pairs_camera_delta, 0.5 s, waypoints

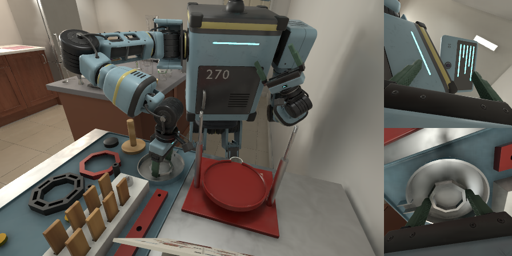R -102 126 642, -18 82 54, -37 45 -81, 79. L 277 -243 642, -57 -77 -29, 65 -20 -73, 110. Base. Camera 1337, 3 -86 -50

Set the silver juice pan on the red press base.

R: position x=+24 y=-43 z=-19 rotation rx=+0.0 ry=+0.0 rz=-0.1 grip=-11 | L: position x=+0 y=+0 z=+0 | base forward=+0 left=+0 turn_left=+0.0
